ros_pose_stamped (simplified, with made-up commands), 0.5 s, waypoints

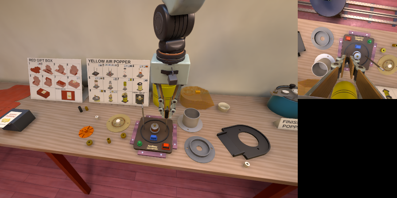R 619 346 143, -1 0 -100, 0 100 0, 14. Base. Camera 202 349 545, 77 13 -62, 14 -99 -3
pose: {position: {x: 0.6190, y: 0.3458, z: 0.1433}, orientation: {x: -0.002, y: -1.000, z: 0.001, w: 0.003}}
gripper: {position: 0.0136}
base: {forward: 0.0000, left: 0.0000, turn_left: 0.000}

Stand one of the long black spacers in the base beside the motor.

pose: {position: {x: 0.6189, y: 0.3457, z: 0.0676}, orientation: {x: -0.002, y: -1.000, z: -0.001, w: 0.000}}
gripper: {position: 0.0000}
